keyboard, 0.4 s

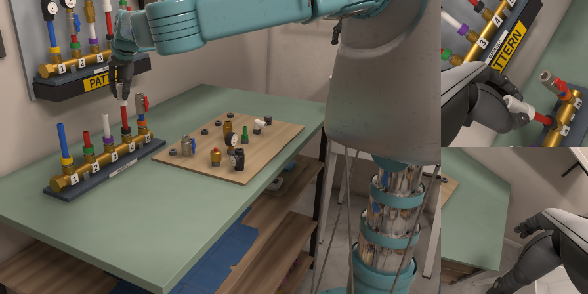R 420 268 1367, 0 100 0, -64 0 77, 96, tips 15 -12 123, 21 106 124, 4 106 125. L -269 338 1071, -8 100 2, 57 6 -82, 18, tips 15 -30 124, 22 -64 125, 4 -63 127. Base. Camera 529, 0 42 91, 100 1 0

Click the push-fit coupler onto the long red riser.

L> d33 r48 w12 q2 l1 z12 thumb 0 6 0 index 0 -8 0 middle 0 -8 -1
